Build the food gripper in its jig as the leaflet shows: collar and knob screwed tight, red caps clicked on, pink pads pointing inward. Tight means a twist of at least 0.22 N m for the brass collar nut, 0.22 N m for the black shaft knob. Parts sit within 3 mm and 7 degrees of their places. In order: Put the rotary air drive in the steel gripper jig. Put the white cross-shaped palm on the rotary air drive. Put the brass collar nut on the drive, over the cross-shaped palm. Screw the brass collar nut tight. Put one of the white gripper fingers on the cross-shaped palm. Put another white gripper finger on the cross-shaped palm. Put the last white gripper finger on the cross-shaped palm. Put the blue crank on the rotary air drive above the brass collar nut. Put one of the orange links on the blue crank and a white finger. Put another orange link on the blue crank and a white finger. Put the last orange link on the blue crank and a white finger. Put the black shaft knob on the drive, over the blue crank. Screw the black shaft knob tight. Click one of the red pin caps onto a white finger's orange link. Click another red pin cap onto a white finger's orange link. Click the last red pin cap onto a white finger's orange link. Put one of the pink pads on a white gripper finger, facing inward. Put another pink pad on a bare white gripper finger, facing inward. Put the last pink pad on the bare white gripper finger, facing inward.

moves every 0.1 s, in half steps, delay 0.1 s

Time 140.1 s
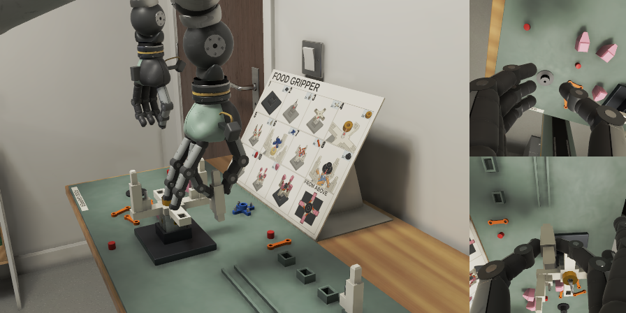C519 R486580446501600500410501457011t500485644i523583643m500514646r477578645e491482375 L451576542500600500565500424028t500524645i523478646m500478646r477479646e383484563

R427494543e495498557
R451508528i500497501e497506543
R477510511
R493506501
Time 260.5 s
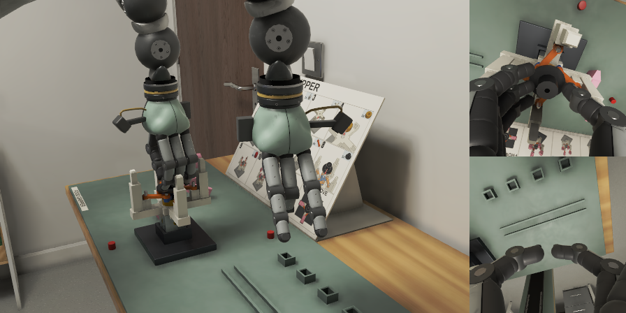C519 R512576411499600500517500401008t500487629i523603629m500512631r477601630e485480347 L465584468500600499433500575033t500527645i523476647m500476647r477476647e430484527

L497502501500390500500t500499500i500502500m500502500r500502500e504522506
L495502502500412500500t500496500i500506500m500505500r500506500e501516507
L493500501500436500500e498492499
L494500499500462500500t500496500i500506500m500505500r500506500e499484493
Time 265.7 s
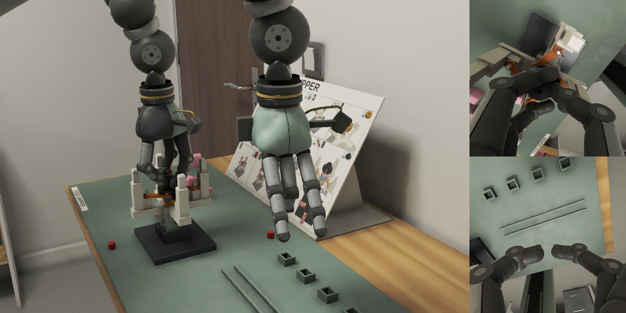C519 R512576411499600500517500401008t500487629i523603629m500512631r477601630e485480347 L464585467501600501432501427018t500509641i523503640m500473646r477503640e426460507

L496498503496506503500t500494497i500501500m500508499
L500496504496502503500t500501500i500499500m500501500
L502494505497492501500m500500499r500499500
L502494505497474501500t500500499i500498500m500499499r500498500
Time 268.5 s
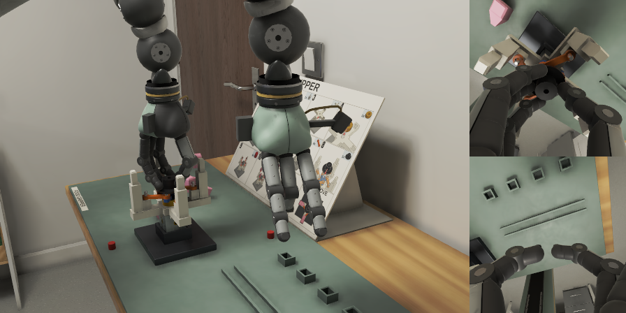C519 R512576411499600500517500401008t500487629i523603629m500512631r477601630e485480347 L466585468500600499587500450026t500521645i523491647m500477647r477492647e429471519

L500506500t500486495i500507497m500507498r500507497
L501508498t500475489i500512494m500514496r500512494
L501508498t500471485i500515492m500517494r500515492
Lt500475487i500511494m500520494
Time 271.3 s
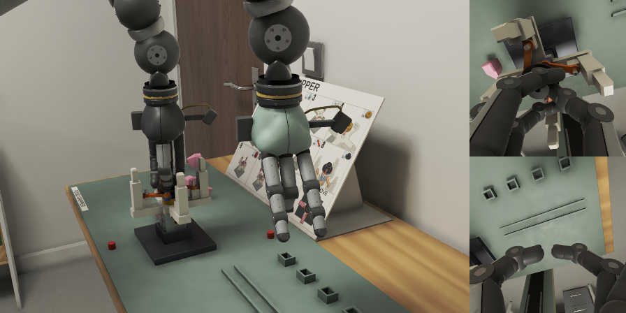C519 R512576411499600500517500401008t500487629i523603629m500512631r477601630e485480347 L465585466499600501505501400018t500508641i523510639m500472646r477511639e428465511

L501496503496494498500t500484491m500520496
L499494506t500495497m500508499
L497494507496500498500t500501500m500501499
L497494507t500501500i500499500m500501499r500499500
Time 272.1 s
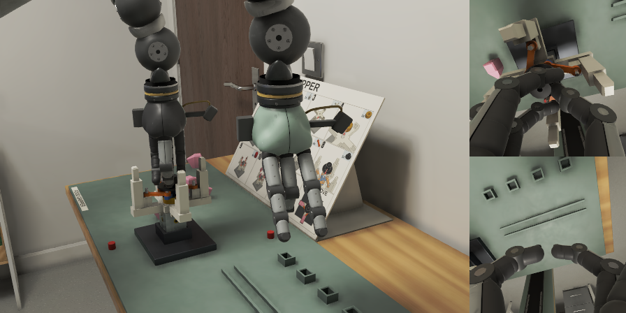C519 R512576411499600500517500401008t500487629i523603629m500512631r477601630e485480347 L465585467500600500508500400024t500512642i523508639m500470646r477509639e427464513

Lt500515501i500477506m500490501r500477506
Lt500517502i500475506m500493501r500476506
Lt500516501i500479504r500478504
Lt500508502i500486503m500501500r500485503
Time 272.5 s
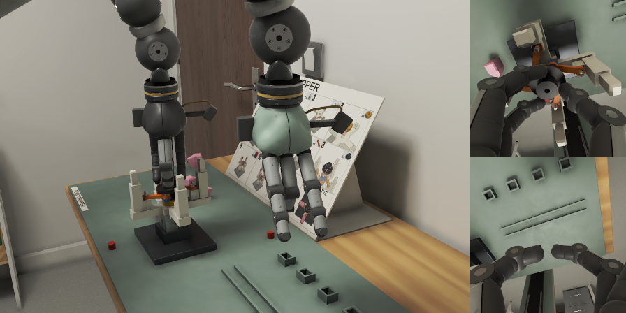C519 R512576411499600500517500401008t500487629i523603629m500512631r477601630e485480347 L465585468500600500508500400045t500525644i523486645m500462647r477488645e427464514

Rt500497500m500503500 L497490501t500500501
Rt500494500m500506500 L497470501t500496501i500496501m500503500
Rt500493500m500507500 L495454502m500503500
Rt500494500 L492448503m500503500r500499500
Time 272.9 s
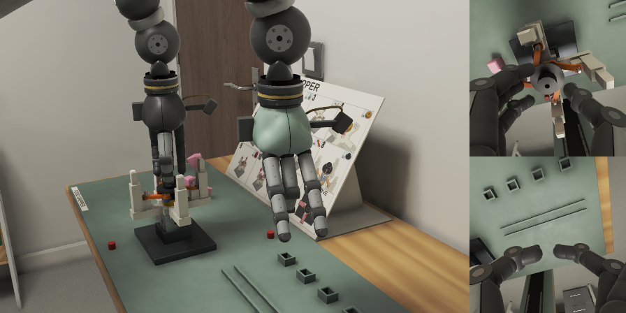C519 R512576411499600500517500401014t500484629i523603629m500515631r477601630e485480347 L465580468500600500508500400047t500528645i523476647m500463647r477477647e426463514

R496502509499502497500 L485452513500496500500m500503500e470470512
R497514530499510497500 L471464537500488500500m500503500e461474530
R498530556500520500500 L454478560499482502500m500503500e454482551
R499546588500532500500 L438492579499478502500m500503500
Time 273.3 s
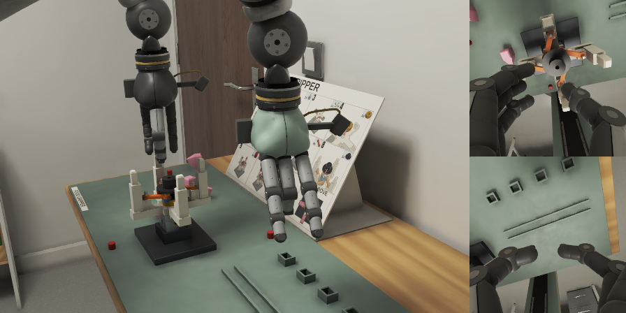C519 R512578415500600500511500401022t500479629i523603629m500519631r477601630e486481349 L461571473500600500514500401042t500526645i523476647m500466647r477476647e418456518

R499556606500538500500 L429504590500474500500m500504500
R498560612501540498500 L423508592500472500500e434524597
R498560612501542498500 L423510590499472502500m500504500e429550608
R498560612501542498500 L423510590499472502500m500503500e421564607
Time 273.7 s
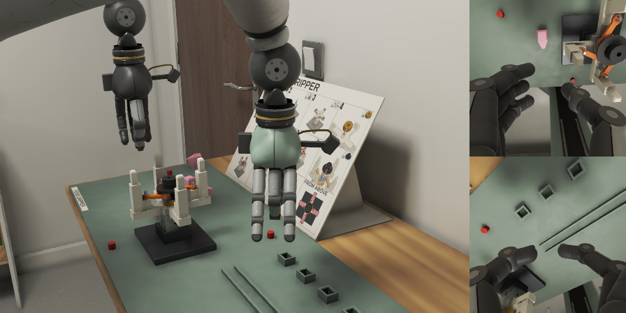C519 R513591437500600499482499402022t500479629i523603629m500519631r477601630e493487370 L446572492500600499533499406038t500526645i523476647m500470647r477476647e404457536

R496562611501542498500 L424510590502472501500m500503500e411572600
R498560607501540498500 L424510590502472501500m500503500e403570585
R498554594503536499500 L428510588502474501500m500503500
R499542572504528497500 L432508583502474501500
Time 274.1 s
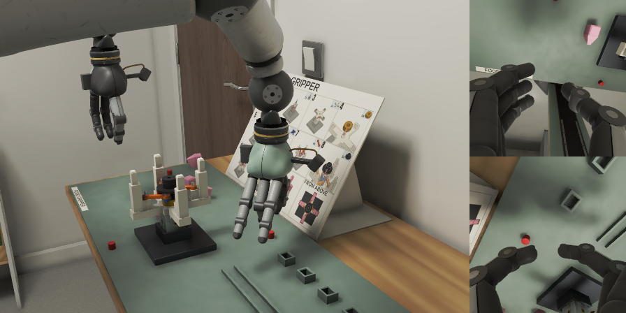C519 R513604462499600499453499412022t500479629i523603629m500519631r477601630e493499395 L430575513501600498552498415035t500526645i523476647m500473647r477476647e383472558

R500528542502518496500 L441506569502478501500m500502500
R501512516501508498500 L456504546502484501500
R500504500 L475502526501492503500
L491498509501496503500
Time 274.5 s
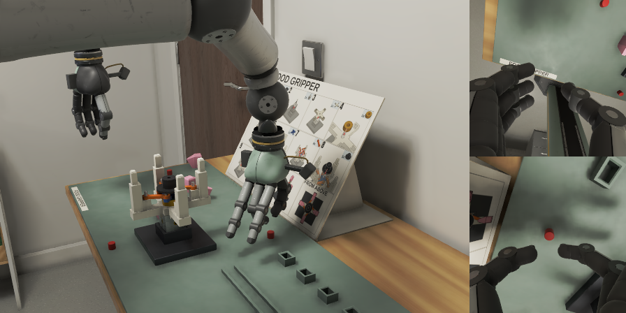C519 R513610470501600499443500418022t500479629i523603629m500519631r477601630e490506407 L419576527501600498564498423033t500526645i523476647m500475647r477476647e362481566

hold
L499498497
hold
hold
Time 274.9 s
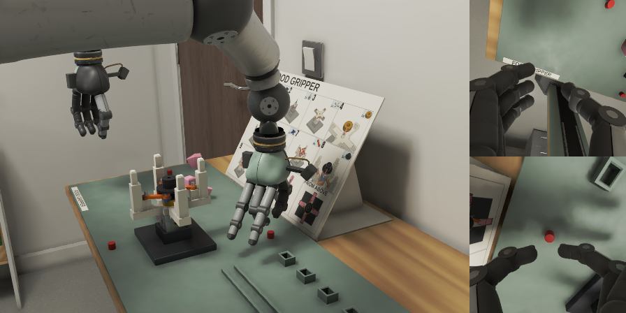C519 R513610470500600500443500418022t500479629i523603629m500519631r477601630e490506407 L418576527500600499565499424032t500526645i523476647m500476647r477476647e360482567

L499498497
hold
R500500496
L503498495
R500498496 L503498495
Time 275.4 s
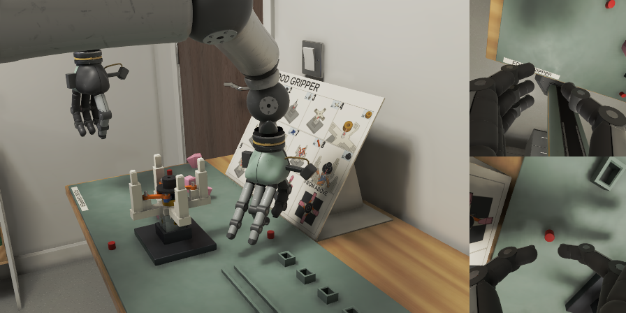C519 R513610470501600500443500418022t500479629i523603629m500519631r477601630e491506407 L418576528500600499565499424032t500526645i523476647m500476647r477476647e360482567

R500498496
hold
hold
R496514494502500501500
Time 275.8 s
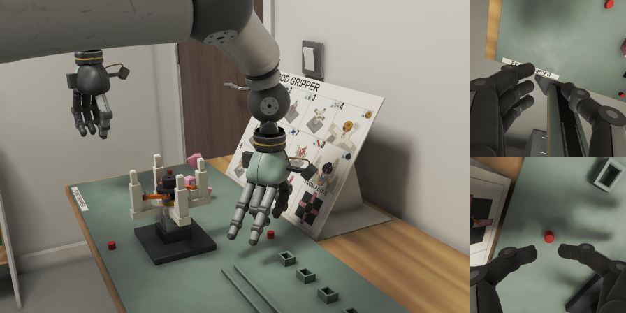C519 R513610470501600500443500418022t500479629i523603629m500519631r477601630e491506407 L419576527500600499565499424032t500526645i523476647m500476647r477476647e361482566

R495528491
R498530490
R498524495
R497514496
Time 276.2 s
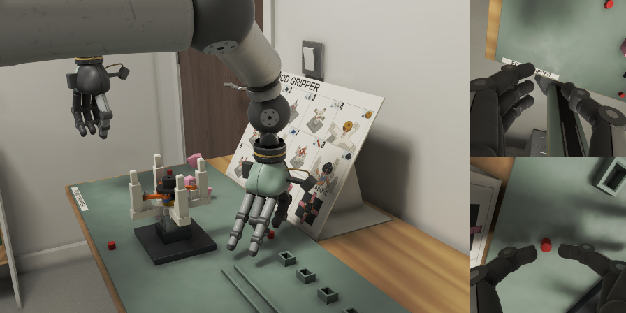C519 R513616469500600500443500418022t500479629i523603629m500519631r477601630e491509406 L419576527500600499565499424032t500526645i523476647m500476647r477476647e361482566

hold
hold
Rt500504500m500498500
R499498497t500507500m500495500
Rm500495500
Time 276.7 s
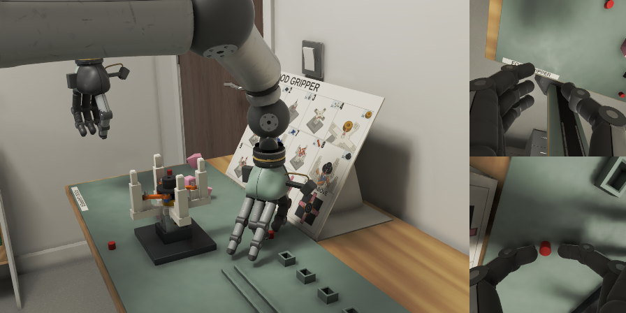C519 R513617469500600500443500418020t500480629i523603629m500518631r477601630e491510406 L419576527500600499565499424032t500526645i523476647m500476647r477476647e361482566

Rm500495500
Rt500503500m500495500
Rt500503500m500495500
Rt500503500m500495500
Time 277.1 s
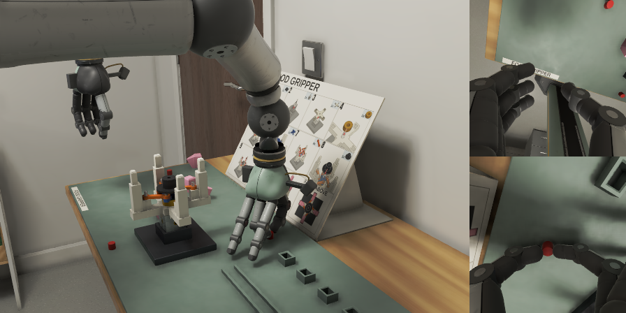C519 R513617469500600500443500418009t500486629i523603629m500513631r477601630e491510406 L419576527500600499565499424032t500526645i523476647m500476647r477476647e361482566

Rt500501498i500499501m500495497
Ri500497503m500495496r500499500
Rt500503497i500495504m500493496r500498501
Ri500495504
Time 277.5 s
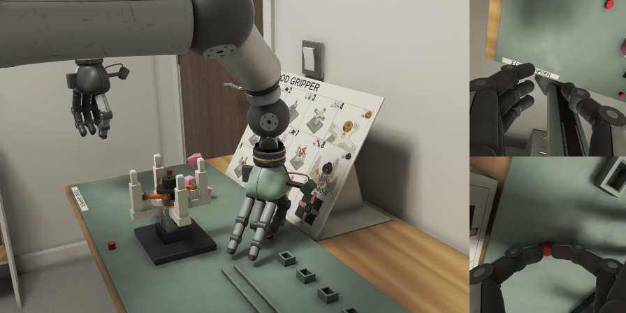C519 R513617469500600500443500418007t500486629i523602630m500511630r477600632e491510406 L419576527500600499565499424032t500526645i523476647m500476647r477476647e361482566

Ri500497502m500495498r500501500
Ri500498502
R499496497
R499476497499500502500i500498502r500500499
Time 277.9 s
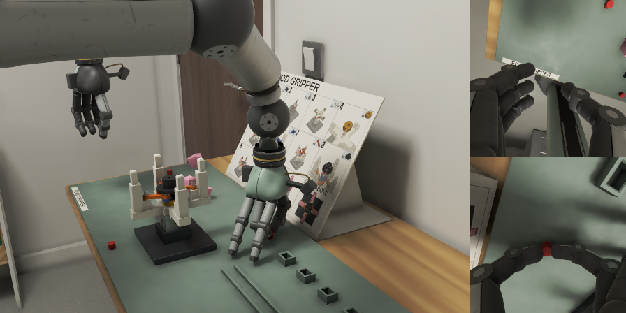C519 R513617469500600500443500418007t500486629i523598633m500511630r477598633e491510406 L419576527500600499565499424032t500526645i523476647m500476647r477476647e361482566

R496452498499502502500i500499500r500498502
R487424500500504500500i500501499
R475404501500508500500i500501499
R468394503500510500500i500499500r500500499e496436489
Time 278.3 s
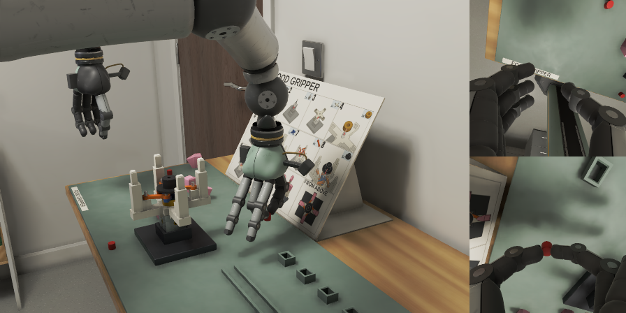C519 R511604469500600500441500419007t500486629i523597634m500511631r477597634e491504405 L419576527500600499565499424032t500526645i523476647m500476647r477476647e361482566

R463388503500512500500e487416494
R458390505499514502500e478404501
R448400507499518502500e477422502
R423422513500526500500e477438507
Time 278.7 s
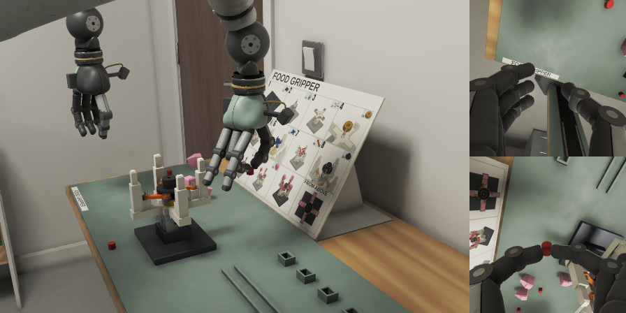C519 R502581471500600500433500426007t500486629i523595635m500511631r477594637e489487402 L419576527500600499565499424032t500526645i523476647m500476647r477476647e361482566

R401454513499532502500e480460515
R389476516499536502500e477466525
R386490517500536500500e479478530
R390494517500536500500e484494534
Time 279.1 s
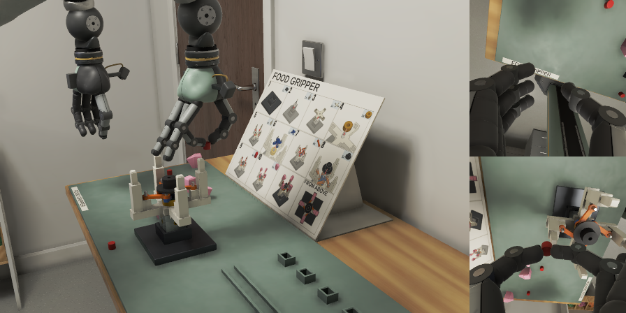C519 R481572475500600500417500444007t500486629i523595635m500511630r477593637e484475404 L419576527500600499565499424032t500526645i523476647m500476647r477476647e361482566

R405498515499532502500e488506534
R431512510499524502500
R461528504501514503500
R483542499
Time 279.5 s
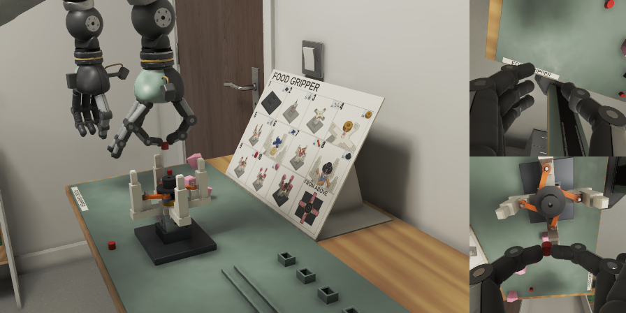C519 R463573478500600500407500463007t500486629i523595635m500511630r477593637e481475411 L419576527500600499565499424032t500526645i523476647m500476647r477476647e361482566

R495548497
R499542497
R499532497
R497518496
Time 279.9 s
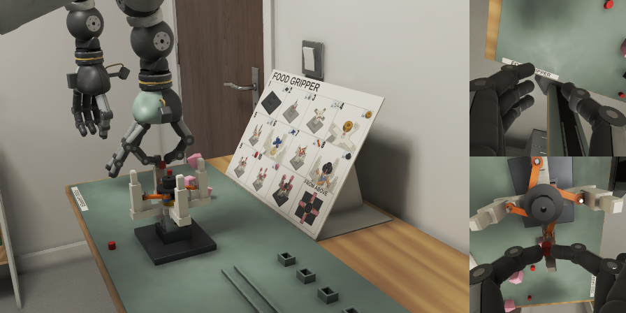C519 R462583478499600500407499464007t500486629i523595635m500511630r477593637e483482413 L419576527500600499565499424032t500526645i523476647m500476647r477476647e361482566

R497508496
R499502497
hold
hold
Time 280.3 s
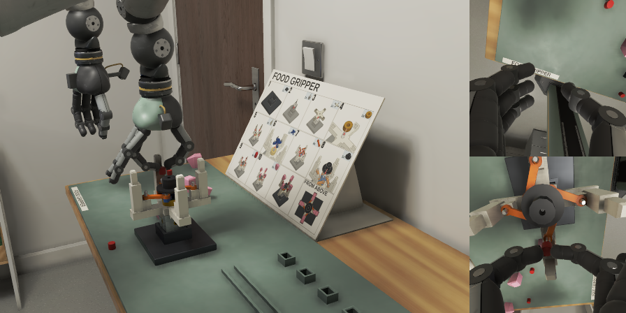C519 R461585478499600500407499464007t500486629i523595635m500511630r477593637e483484414 L419576527500600499565499424032t500526645i523476647m500476647r477476647e361482566

hold
R496504498501500498500
R495508497
R495508497501500498500
R497506496
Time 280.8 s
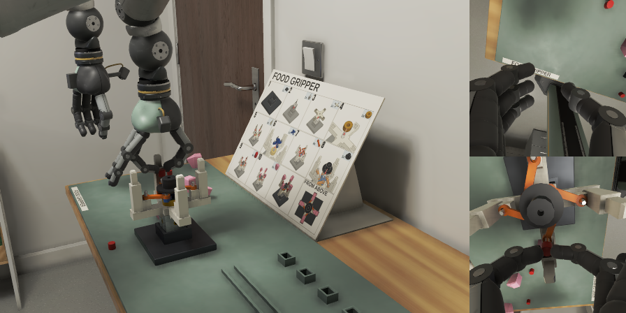C519 R461586478500600500407500464007t500486629i523595635m500511630r477593637e483484414 L419576527500600499565499424032t500526645i523476647m500476647r477476647e361482566

R499510497
R499516497
R499518497
R499516497
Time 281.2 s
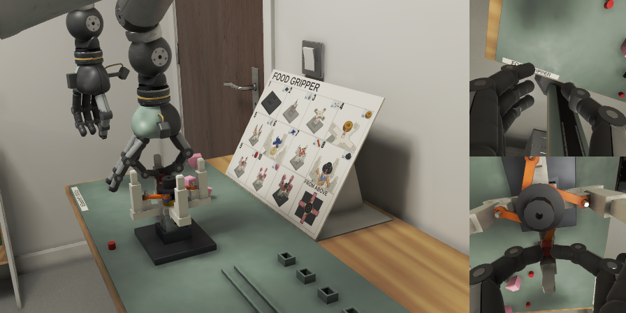C519 R461589478500600500407500464007t500486629i523595635m500511630r477593637e483486415 L419576527500600499565499424032t500526645i523476647m500476647r477476647e361482566

hold
hold
hold
R501502494
R501496494
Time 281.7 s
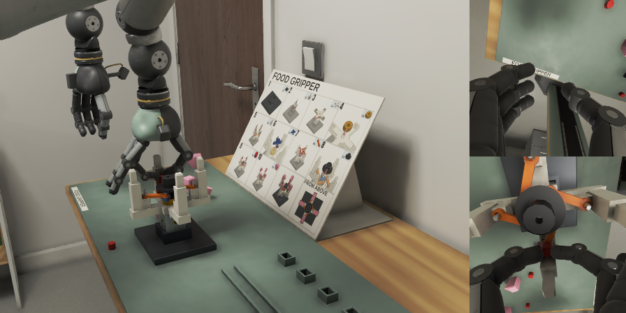C519 R461590479500600501407500464008t500486628i523595635m500511630r477593637e484487416 L419576527500600499565499424032t500526645i523476647m500476647r477476647e361482566

R500490496
R499488497
hold
hold
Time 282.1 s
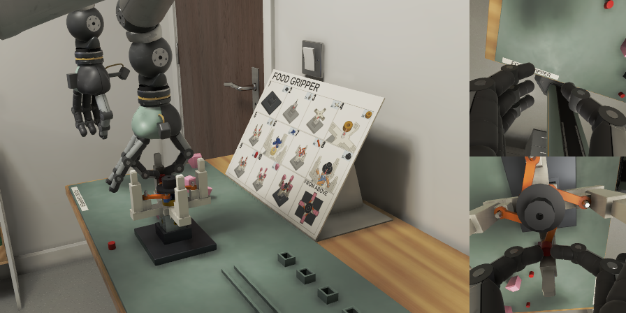C519 R461589478500600500407500464007t500486629i523595635m500511630r477593637e483486415 L419576527500600499565499424032t500526645i523476647m500476647r477476647e361482566

hold
hold
R499502497
R499506497t500503499m500496498r500504497
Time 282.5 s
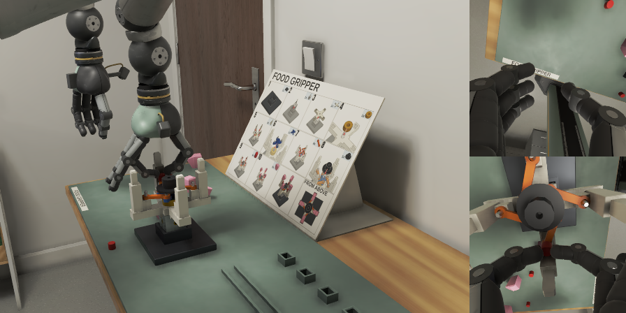C519 R461588478500600500407500464007t500486629i523595635m500511630r477593637e483486415 L419576527500600499565499424032t500526645i523476647m500476647r477476647e361482566

R499506497498498499500t500501500m500499500r500502499
Rt500499500m500501500r500501500
R499498497500500500500r500499501
Rt500498500m500501500
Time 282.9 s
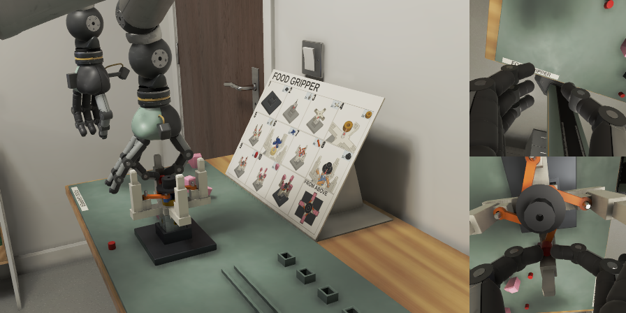C519 R461589478500600499407500463007t500486629i523595635m500511631r477595636e483486416 L419576527500600499565499424032t500526645i523476647m500476647r477476647e361482566

Rt500498500m500502500
Rt500497500m500503500
Rt500499500i500503498m500503500r500504497
Ri500505497r500506495
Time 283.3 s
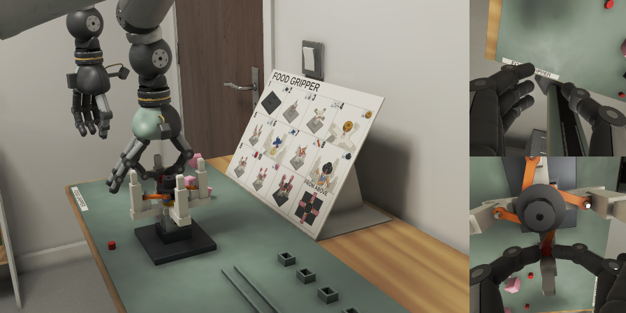C519 R461589478500600500407500463011t500484629i523595635m500513630r477594637e483486416 L419576527500600499565499424032t500526645i523476647m500476647r477476647e361482566

Ri500505497r500506495
Ri500504497r500505496
Ri500502498
Ri500502498r500504496
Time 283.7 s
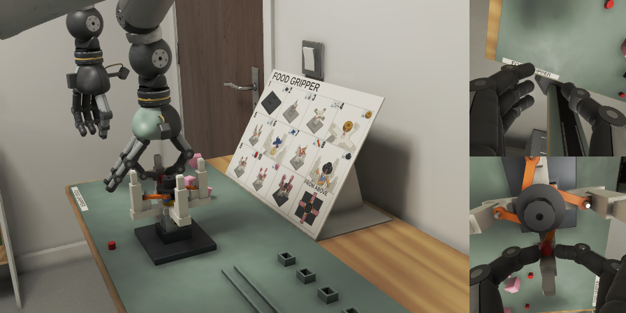C519 R461589478500600500407500463014t500483629i523601631m500515631r477598633e483486416 L419576527500600499565499424032t500526645i523476647m500476647r477476647e361482566

Rr500503497 Lt500501500i500499500r500499500
Lt500507502i500489502m500493502r500489502
Lt500523505i500463502m500477504r500463502
Lt500540503i500443496m500461502r500443496
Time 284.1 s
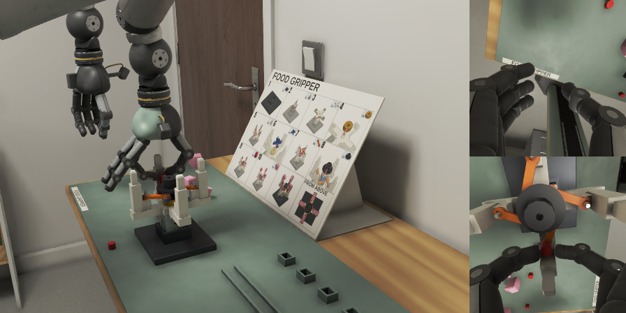C519 R461589478500600500407500463014t500483629i523602629m500515631r477602630e483486416 L419576527500600499565499424034t500527645i523474647m500475647r477474647e361482566

Lt500540499i500440486m500458498r500440486
Lt500533495i500459484m500470496r500459484
Li500481489m500484496r500480489
Lt500511497i500487491r500487491
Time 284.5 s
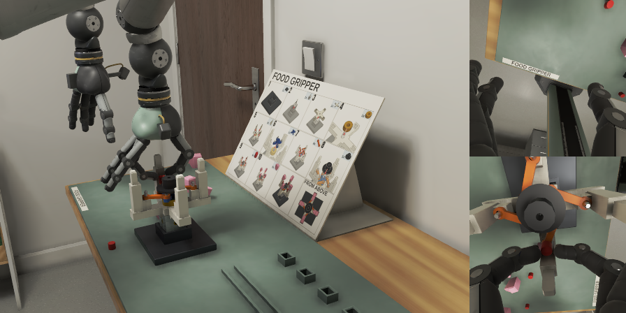C519 R461589478500600500407500463014t500483629i523602629m500515631r477602629e483486416 L419576527500600499565499424116t500566648i523412640m500432649r477412640e361482566

Li500491493r500491493
R499494497 Lt500500499i500493494m500501499
R499476497 L499498497503500499500t500495500m500505500
R497454496500502500500e494470493 Lt500491500m500508500
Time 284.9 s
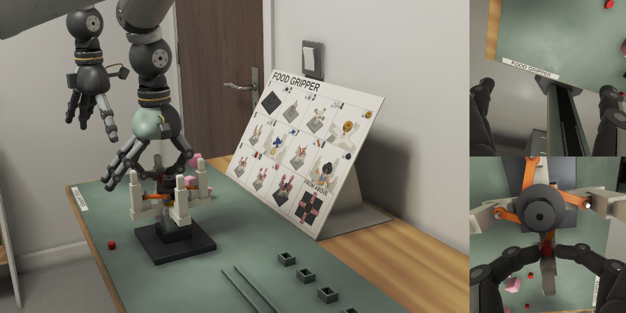C519 R461589478500600500407500463014t500483629i523602629m500515631r477602629e483486416 L419576527500600499565499424126t500576645i523400631m500427647r477399631e361482566

R493438492500512500500e493462488 Lt500490499m500510500r500499499
R487436490500526500500t500499500m500502500e493466486 Lt500490500m500511500
R475458484500548500500t500496500m500505500e492468489 Lt500492500m500511500
R465484477500568500500e494480495 L499496497t500493500m500511500
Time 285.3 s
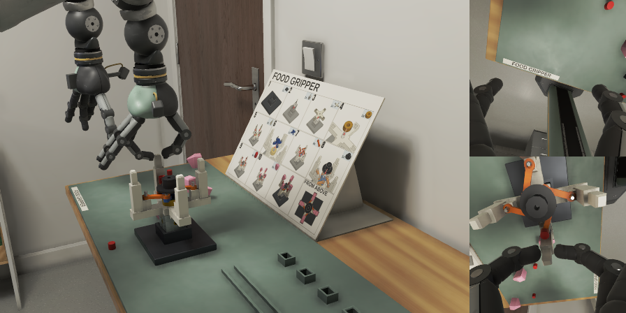C519 R460577478500600500404500472014t500483629i523602629m500515631r477602629e482479413 L419576527500600500565500424109t500565645i523402633m500438647r477398629e361482566

R461496475500576500500e501500498 Lt500494500m500511500
R461498475500580500500t500498500e502498496 Lt500494499m500511500
R462498473500580500500e496490498 Lt500493499m500512495
R460498472500580500500e501498498 Lt500492499m500512491
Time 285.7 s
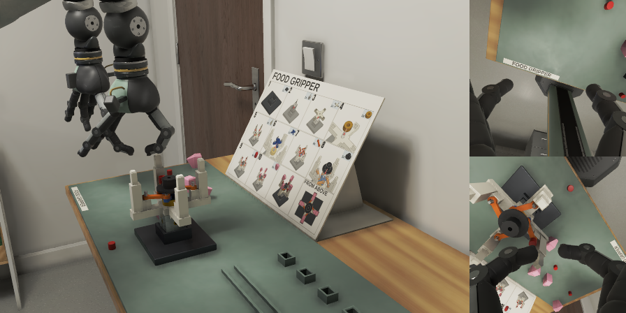C519 R452575473500600500404500527022t500480629i523602629m500519631r477602629e481476412 L419576527500600500565500424089t500557646i523402633m500451647r477397629e361482566

R459498474502580501500e504510500 Lt500492500m500511488
R461504475500578500500e500502504 Lt500491499m500510488
R462528473500576500500e496504514 Lt500491496m500510492
R465554477500570500500e503528521 Lt500490492m500510495
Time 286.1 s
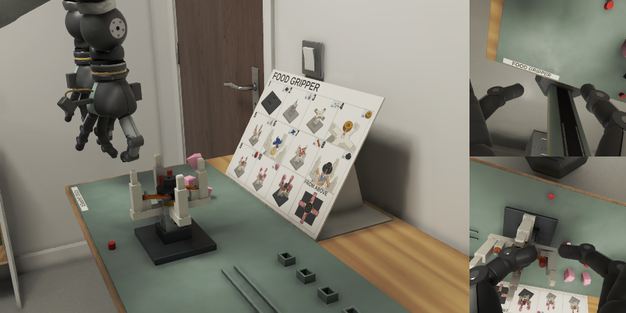C519 R443576468500600500436500577023t500479629i523602629m500520631r477602629e481476412 L419576527500600500565500424065t500549645i523402633m500466635r477397629e361482566

R472576480501556503500e508554526 Lt500491489m500510498
R480582486502538501500 Lt500490487m500506500
R487572490500526500500 Lt500490490m500505500
R490556493500516500500 L500498496t500491494m500504500
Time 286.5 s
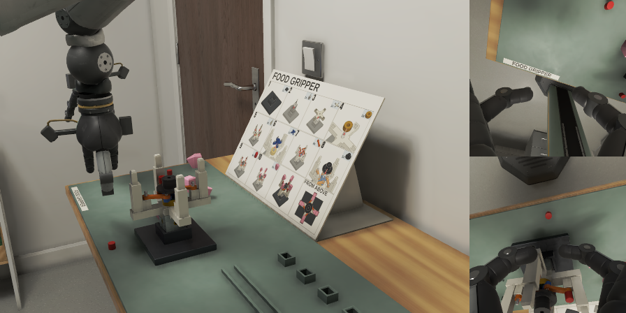C519 R437591464500600500474500596023t500479629i523602629m500520631r477602629e482485418 L419576527500600500565500424042t500537635i523402633m500477631r477397629e361482566

R494552495502508501500 Lt500493498m500503500
R495552496502504501500e505552509 Lt500494500
R499548497e503548508 Lt500493501
R502540496e502534505 Lt500497500m500502499
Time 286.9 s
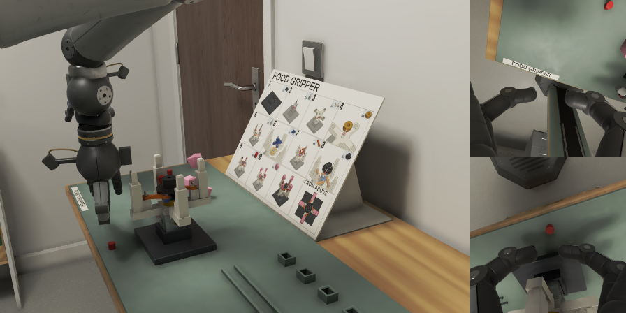C519 R436604463500600500482500598023t500479629i523602629m500520631r477602629e483496421 L419576527500600500565500424029t500528628i523402633m500480631r477397629e361482566

R499522497e501520503 Lt500495498i500498498m500509496r500504503
R499508497 Lt500499500i500495496m500499500r500500499
R499502497 Lt500499500m500501500r500499500
Lt500498501m500495502
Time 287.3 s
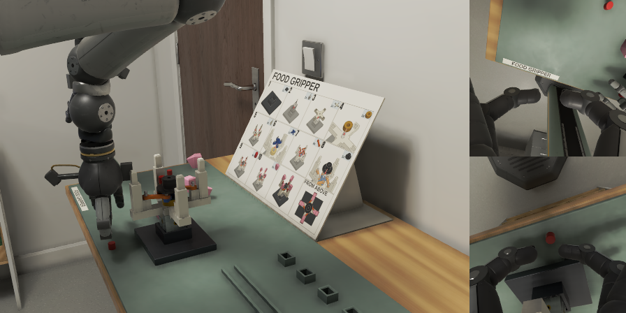C519 R436610463500600500482500598023t500479629i523602629m500520631r477602629e483501422 L419576527500600500565500424020t500523628i523403634m500485629r477400631e361482566

hold
hold
Lt500499500
hold
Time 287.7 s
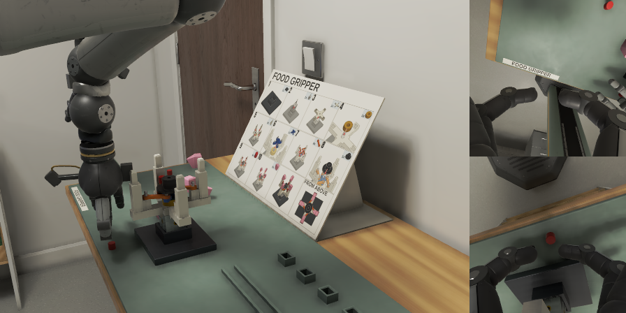C519 R436610463500600500482500598023t500479629i523602629m500520631r477602629e483501422 L419576527500600500565500424023t500521629i523398630m500481630r477398629e361482566

L497498496
hold
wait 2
R499514502
R501528507
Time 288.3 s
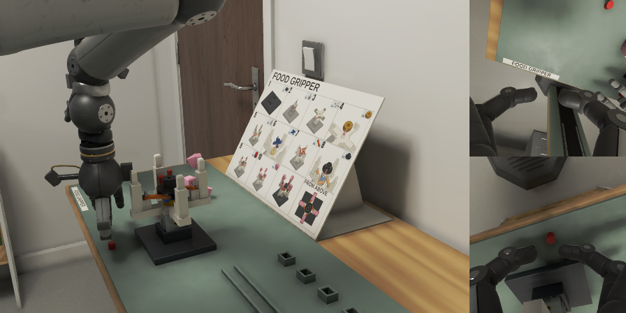C519 R436610463500600500482500598023t500479629i523602629m500520631r477602629e483501422 L419576527500600500565500424023t500521629i523398630m500480630r477398629e361482566

R499532506
R499526502501500498500
R499514497
R499502497
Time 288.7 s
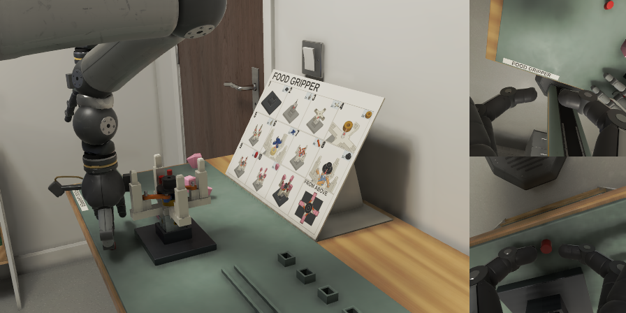C519 R436616465500600500482500598023t500479629i523602629m500520631r477602629e482506424 L419576527500600500565500424023t500521629i523398630m500480630r477398629e361482566

hold
Rt500502500m500498500
Rt500506500m500495500
hold
Rm500495500
